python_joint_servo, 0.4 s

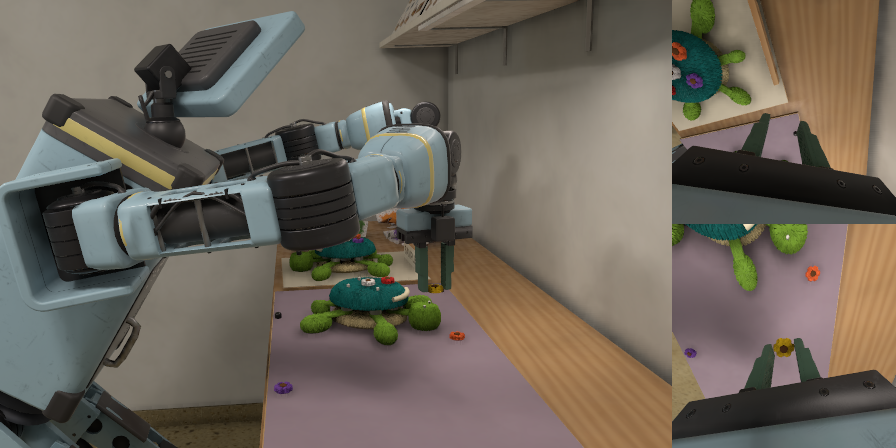R joints 131 29 -90 84 -83 96 -44, 578 -154 149, 1 -1 -100, 99 17 0, 29. L joints 134 29 -91 41 93 -101 -105, 677 353 191, 0 -1 -100, 89 -46 0, 39. Torso joints 324. Base. Camera 352 -1102 440, 7 98 -19, 100 -8 -3
right.servo_j([2.294, 0.508, -1.565, 1.471, -1.453, 1.667, -0.770])
right.gripper.move(0.029)
left.servo_j([2.344, 0.509, -1.582, 0.713, 1.631, -1.763, -1.837])
left.gripper.move(0.039)
torso.move(0.324)
base.move(0.000, 0.000, 0.000)

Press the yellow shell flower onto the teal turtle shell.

right.servo_j([2.307, 0.315, -1.557, 1.515, -1.428, 1.647, -0.869])
right.gripper.move(0.001)
left.servo_j([2.357, 0.510, -1.600, 0.713, 1.646, -1.761, -1.837])
torso.move(0.322)
